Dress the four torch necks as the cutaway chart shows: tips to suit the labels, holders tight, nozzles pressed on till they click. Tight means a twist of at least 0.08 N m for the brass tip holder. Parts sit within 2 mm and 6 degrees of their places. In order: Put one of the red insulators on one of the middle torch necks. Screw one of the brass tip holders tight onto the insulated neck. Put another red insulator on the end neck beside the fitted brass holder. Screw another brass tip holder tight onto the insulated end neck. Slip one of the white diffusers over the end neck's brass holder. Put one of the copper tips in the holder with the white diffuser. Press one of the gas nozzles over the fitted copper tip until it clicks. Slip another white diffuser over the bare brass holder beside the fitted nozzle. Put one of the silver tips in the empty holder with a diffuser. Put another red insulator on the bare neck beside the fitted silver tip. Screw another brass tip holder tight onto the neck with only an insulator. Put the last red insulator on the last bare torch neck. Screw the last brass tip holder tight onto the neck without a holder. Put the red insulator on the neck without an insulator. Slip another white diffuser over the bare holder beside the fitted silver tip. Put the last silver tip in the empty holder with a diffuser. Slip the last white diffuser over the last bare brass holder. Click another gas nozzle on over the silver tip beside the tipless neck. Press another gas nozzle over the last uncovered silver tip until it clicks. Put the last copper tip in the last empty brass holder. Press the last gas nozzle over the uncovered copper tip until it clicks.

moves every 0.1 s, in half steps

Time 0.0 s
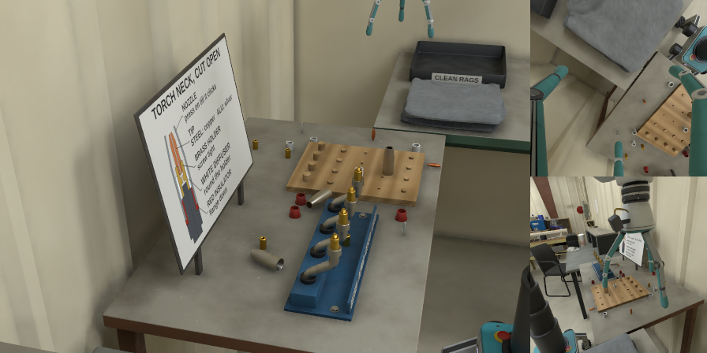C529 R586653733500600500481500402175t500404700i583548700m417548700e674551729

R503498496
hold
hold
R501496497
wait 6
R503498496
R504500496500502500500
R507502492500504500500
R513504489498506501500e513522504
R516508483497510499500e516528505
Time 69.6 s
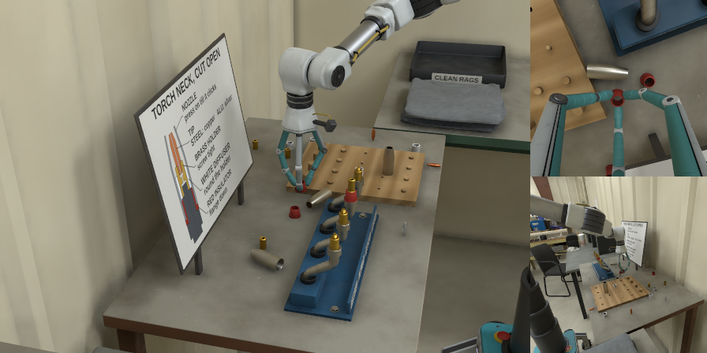C529 R511709612500600500409500458017t500484699i512507700m487507699e583611664

R521456479e497478517
R537430466498500501500e497468530
R553416458
R563404453497500499500
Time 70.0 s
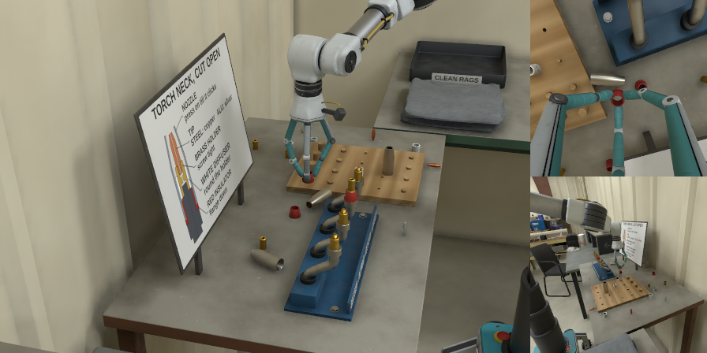C529 R516699607499600499409499458017t500484699i512507700m487507699e583607668

R571400449
R574398447497500499500
R575398444
R575408440
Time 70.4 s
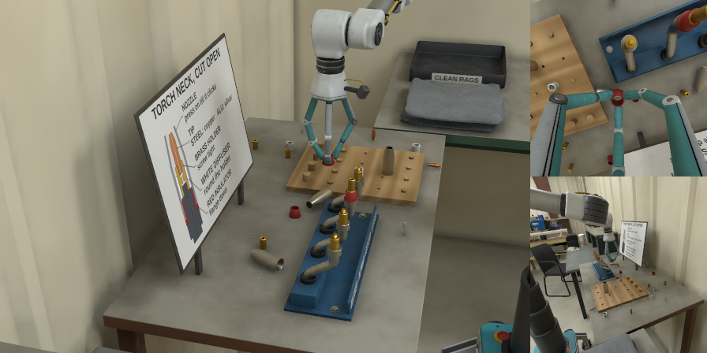C529 R527683599499600498409498458017t500484699i512507700m487507699e583602673

R571420436499500498500e491470500
R563450430e488480486
R554476428499500498500
R545500437
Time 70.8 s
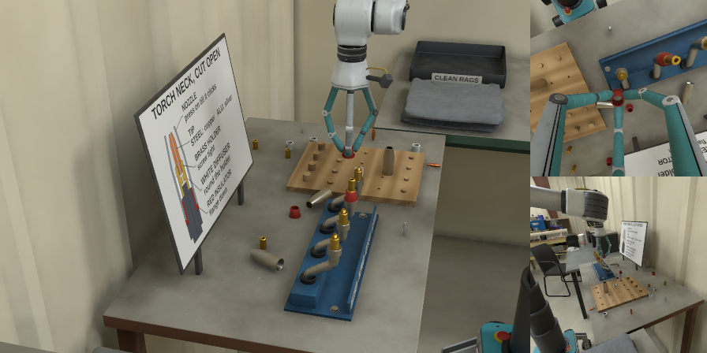C529 R537676589499600498409498459017t500484699i512507700m487507699e582599672

R539512449
R527512469
hold
R507502492
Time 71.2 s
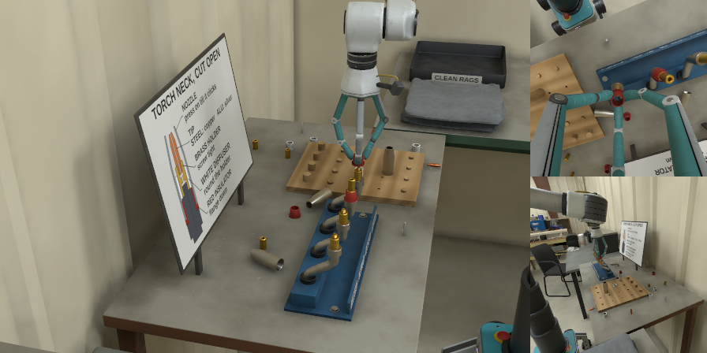C529 R541677584500600497409499459017t500484699i512507700m487507699e581600668

hold
hold
hold
R502498499498500501500i486490494m513492495
R502502499
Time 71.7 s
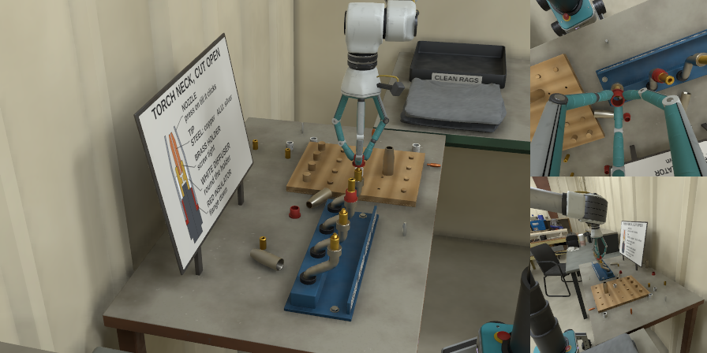C529 R541678584500600497409498459017t500484699i512507700m487507699e581601669

R502504499
R501508497
R501510497
R501512497
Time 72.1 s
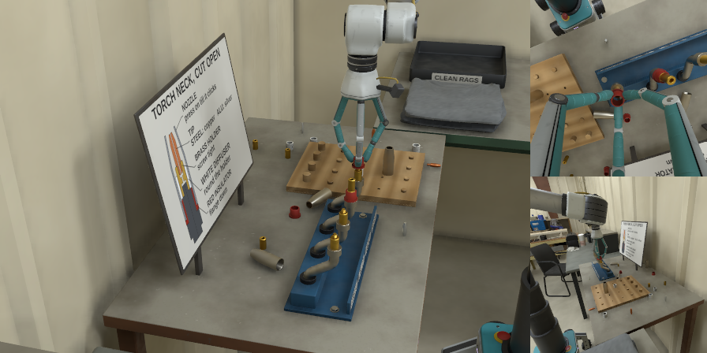C529 R541679584499600496409498459017t500483699i512506700m487507699e581601669

R503512496
R503512496
R503512496
R502512499
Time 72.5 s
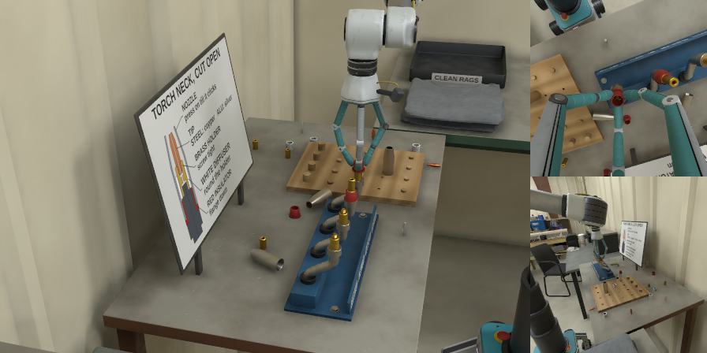C529 R541681584499600496409498459017t500483699i512506700m487507699e582603669

R502512499
R502510499
R501512497
R501512497
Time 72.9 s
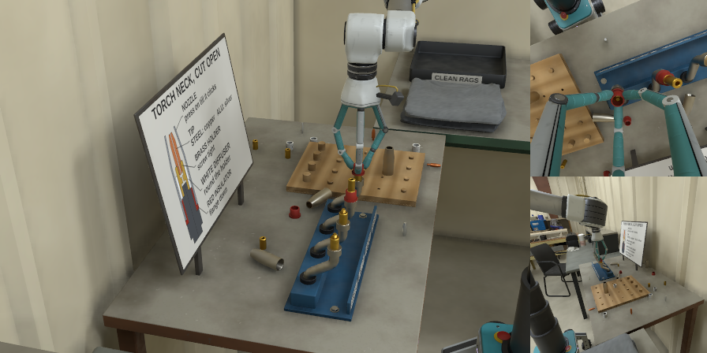C529 R541683584499600496409498459017t500483699i512506700m487507699e582604669

R501512497
R501512497
R503512496
R504512498
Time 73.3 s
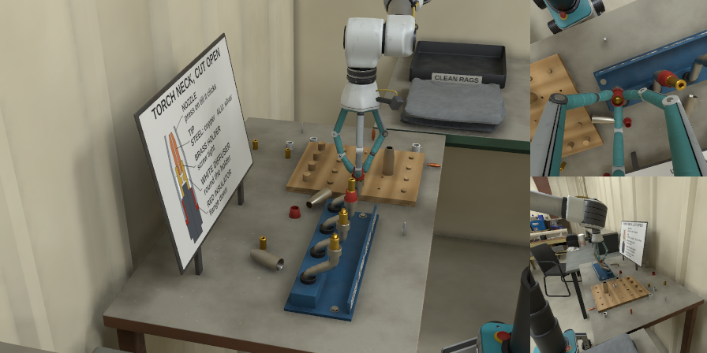C529 R541686584499600496409498459017t500483699i512506700m487507699e582605668

R504510498
R502506499
hold
hold
Rt500507498i489493495m510494496
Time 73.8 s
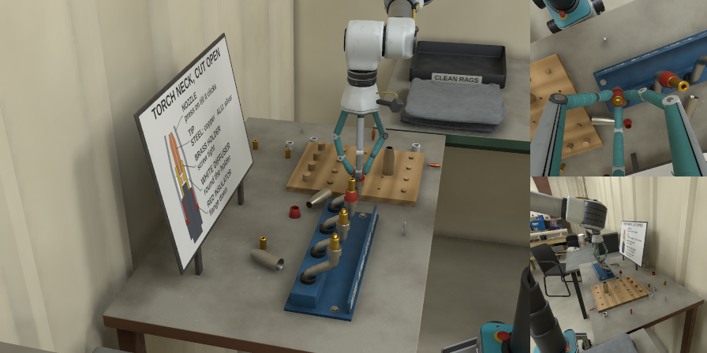C529 R541687584499600496409498459017t500483699i512507700m487507699e582606668

R501498497t500502500i496498499m503498499
R501496497t500499500i501500500m499500500
R501488497t500499500i501501500m499501500
R496470502t500498500i501501500m498501500
R491452509500496500500t500500499i499500500m501500500
R477452525501488502500t500499500i501500500m499500500
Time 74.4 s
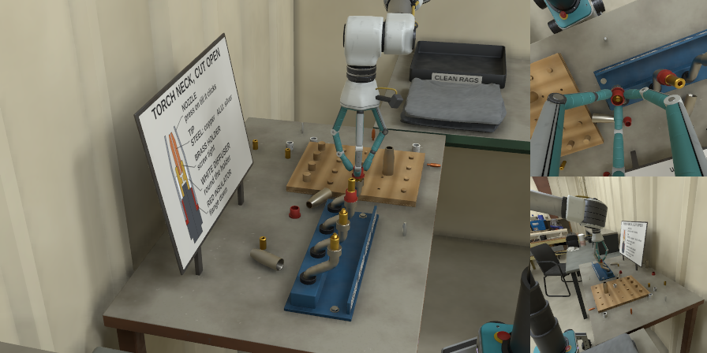C529 R540683584499600496409498458022t500481699i514508700m486508699e582604669

R462468546501478502500
R452492573503468501500
R447514596503458501500t500501500i502501500m498501500e516478550
R449528613503452501500i503502499m498502500
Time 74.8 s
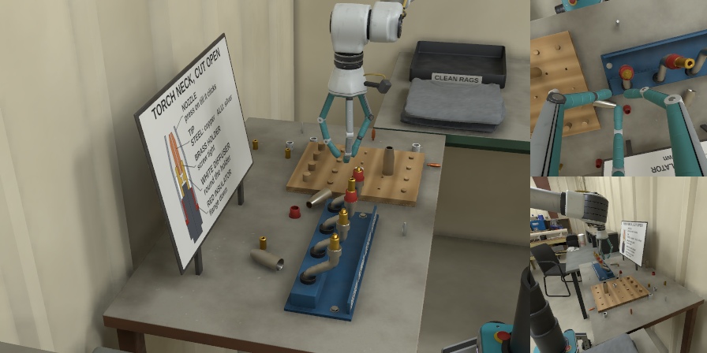C529 R534681594499600497416498445023t500480699i515508700m485508699e583600674

R451534621501450502500
R453536624501450502500t500499501i501501500
R454538626501450502500
R454540626503450501500
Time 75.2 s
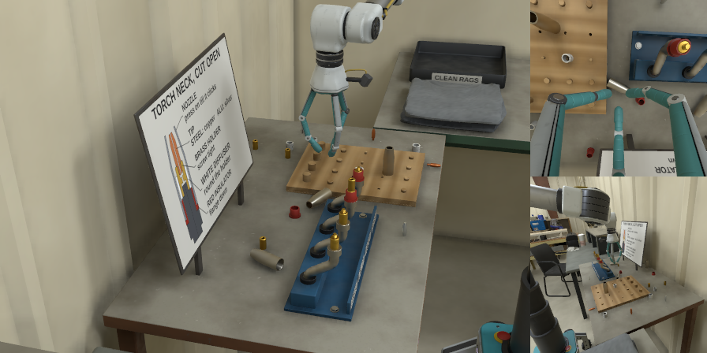C529 R526686614500600497434498425027t500480700i518510700m483510699e587599683

R454542626503448501500
R454540626503448501500
R455540625503448501500e517498525
R454540628503448501500e514498520
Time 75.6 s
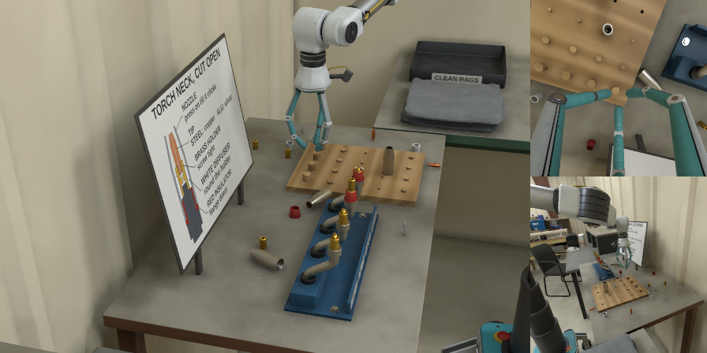C529 R518693634500600498458498409027t500480700i517510700m483510699e591599688

R454540628504448503500e509502513
R455540625503448501500e507504505
R455540625503450501500
R457542620501452502500
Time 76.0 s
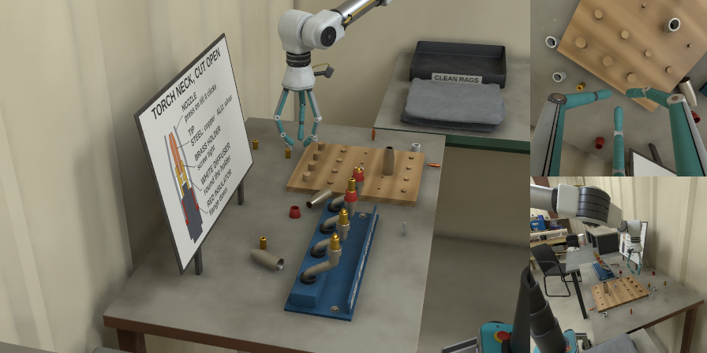C529 R511700654501600499484499401027t500480700i517510700m483510699e592600689

R462542611501454502500
R471542589501464502500
R479536564504476503500
R489524537504486503500
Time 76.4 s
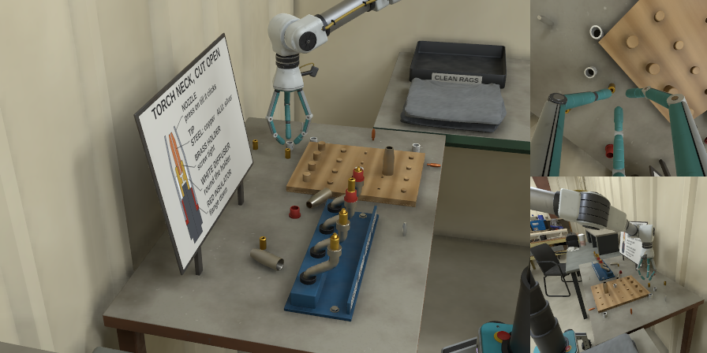C529 R505707670501600499505499400027t500480700i517510700m483510699e591603686

hold
hold
hold
R502498499
hold
